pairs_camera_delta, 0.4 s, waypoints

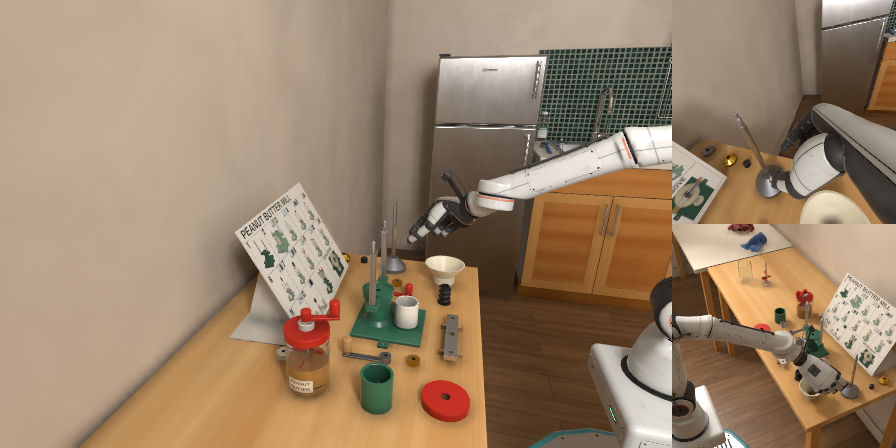R 229 29 1226, -68 62 40, 23 -34 91, 22, tips 21 37 177, 21 98 179, 9 62 105, -14 57 94, -30 55 84. Base. Camera 568, -1 -94 -34

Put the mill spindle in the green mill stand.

position x=+0 y=+28 z=+9 rotation rx=-0.1 ry=+0.1 rz=-0.1 grip=-1 thumb thumb_x=+0 thumb_y=+0 thumb_z=+0 index index_x=+0 index_y=-1 index_z=+0 middle middle_x=+0 middle_y=-1 middle_z=+0 ring ring_x=+0 ring_y=+1 ring_z=-1 little little_x=+1 little_y=+0 little_z=-1 | base forward=+0 left=+0 turn_left=+0.0
